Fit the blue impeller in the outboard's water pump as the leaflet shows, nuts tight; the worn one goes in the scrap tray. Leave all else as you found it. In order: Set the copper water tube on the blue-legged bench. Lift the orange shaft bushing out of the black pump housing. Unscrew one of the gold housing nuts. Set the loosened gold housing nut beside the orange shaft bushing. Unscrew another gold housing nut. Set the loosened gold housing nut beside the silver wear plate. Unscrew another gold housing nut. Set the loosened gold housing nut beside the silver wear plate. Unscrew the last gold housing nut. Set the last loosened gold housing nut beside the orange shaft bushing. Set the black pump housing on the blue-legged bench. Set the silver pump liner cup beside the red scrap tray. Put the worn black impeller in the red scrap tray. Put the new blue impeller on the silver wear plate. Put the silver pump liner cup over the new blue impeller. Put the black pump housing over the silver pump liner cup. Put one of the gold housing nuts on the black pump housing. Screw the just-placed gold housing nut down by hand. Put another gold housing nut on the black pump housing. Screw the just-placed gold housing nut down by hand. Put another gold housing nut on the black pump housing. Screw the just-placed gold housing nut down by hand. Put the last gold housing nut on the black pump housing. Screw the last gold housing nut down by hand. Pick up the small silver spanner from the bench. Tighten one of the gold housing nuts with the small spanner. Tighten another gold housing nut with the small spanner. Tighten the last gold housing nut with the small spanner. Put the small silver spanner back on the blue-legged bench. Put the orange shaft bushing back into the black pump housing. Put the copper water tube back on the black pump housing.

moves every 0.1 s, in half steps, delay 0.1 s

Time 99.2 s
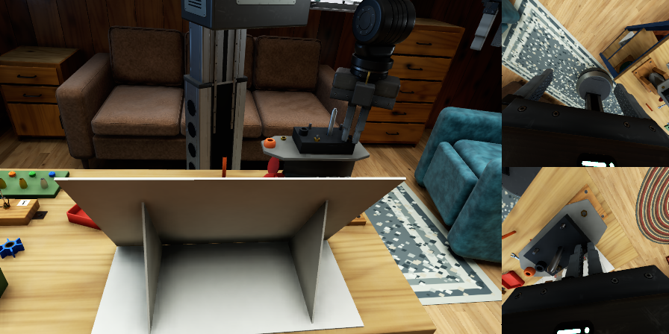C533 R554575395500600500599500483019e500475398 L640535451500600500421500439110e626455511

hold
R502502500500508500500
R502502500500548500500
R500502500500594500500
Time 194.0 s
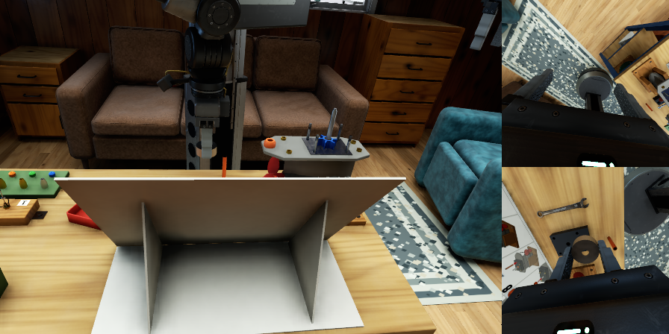C533 R487590407500600500488500599045e439497381 L640535451500600500421500439110e626455511

R594432493e586428499
R594434491e587420507
R596434491e581426512
R596438491e575440516
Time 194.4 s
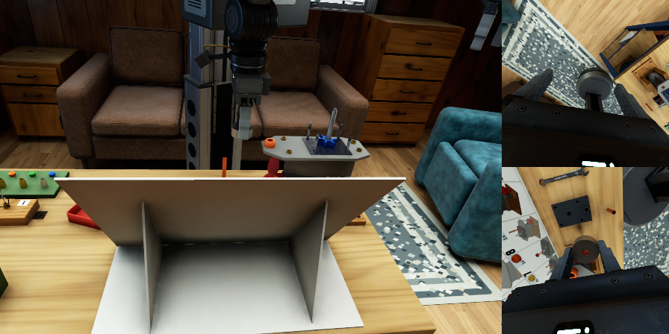C533 R503578405500600500488500599045e452487381 L640535451500600500421500439110e626455511

R600440492e576444520
R600442492e578434528
R600444490e579436534
R604448490e579448536
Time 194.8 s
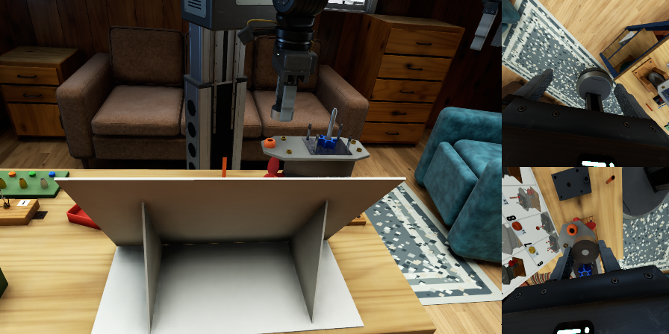C533 R525565403500600500488500599045e472473387 L640535451500600500421500439110e626455511

R604454490
R592470491
R572488492
R540500495
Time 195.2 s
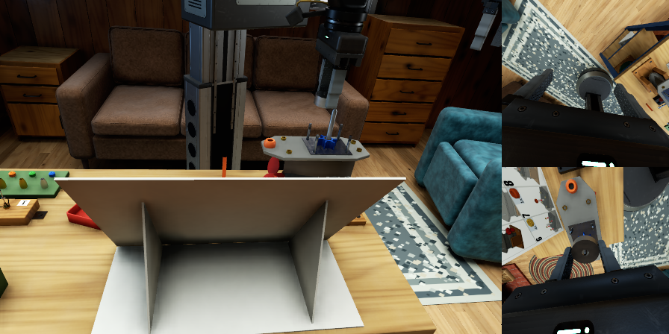C533 R542558401499600500488500599045e484469392 L640535451500600500421500439110e626455511

hold
hold
hold
hold
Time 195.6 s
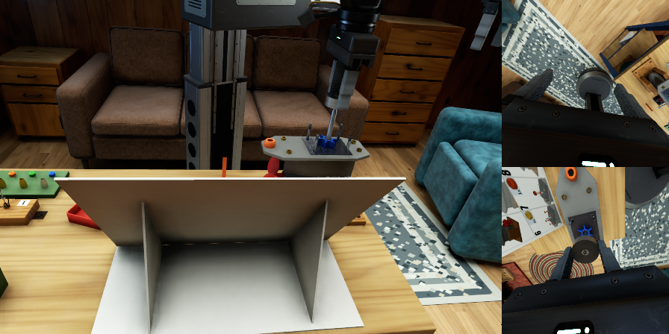C533 R545558400500600500488500599045e488469394 L640535451500600500421500439110e626455511

R500514502
R500528502
R498546500
R498558498
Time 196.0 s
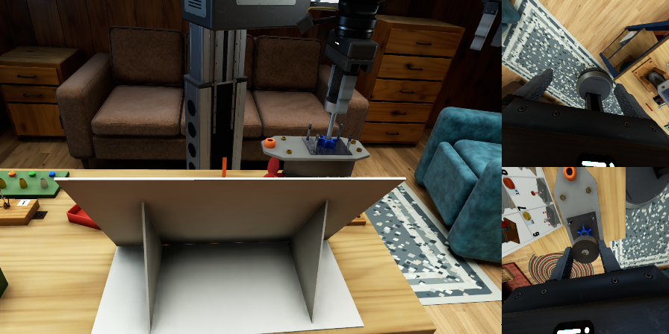C533 R545562401500600500488500599045e489472393 L640535451500600500421500439110e626455511

R498566500
R500566500500498500500e510532495
R500554500500488500500
R500540500500476500500
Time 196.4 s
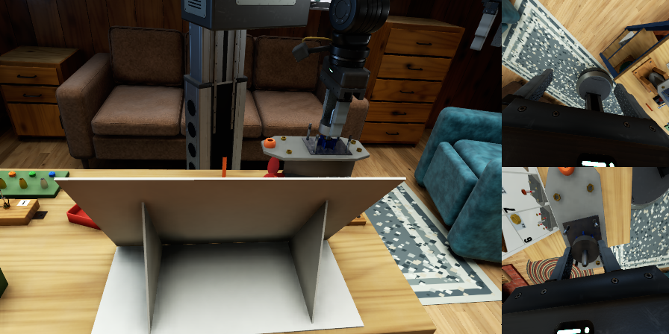C533 R545574400500600500485500599045e491480392 L640535451500600500421500439110e626455511

R500528502500468500500
R500522500500468498500
R500518500500478498500
R498518500500488500500
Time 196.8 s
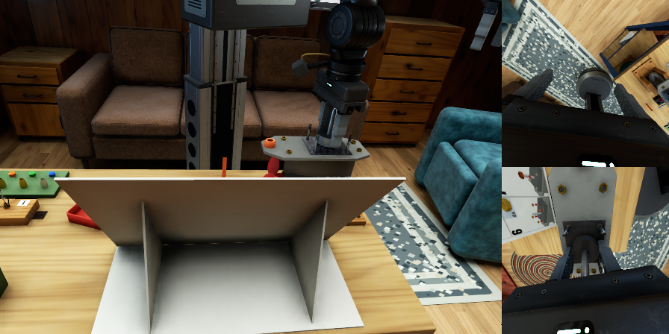C533 R545579400500600500466500594045e491482391 L640535451500600500421500439110e626455511

R500514500
R500508500
hold
hold
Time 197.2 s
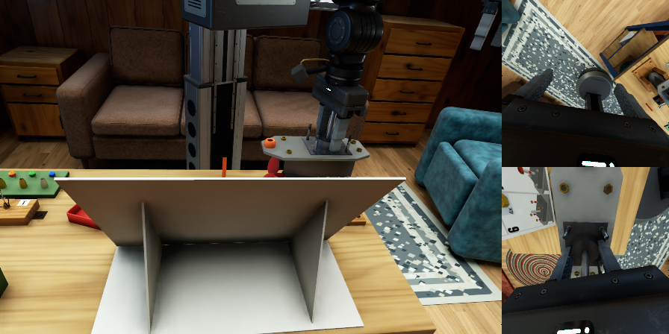C533 R545580401500600500464500593045e492483391 L640535451500600500421500439110e626455511

R500504500500500500514
hold
hold
hold
R500496500
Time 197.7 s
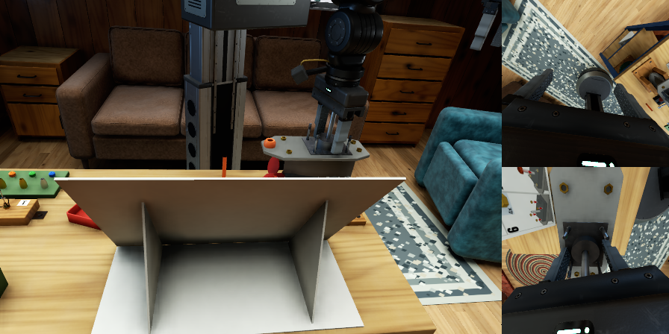C533 R545581400500600500464500593059e492483391 L640535451500600500421500439110e626455511

R500472500
R496444500500498500530
R476422500500484500500e466430503
R450418498500466500500
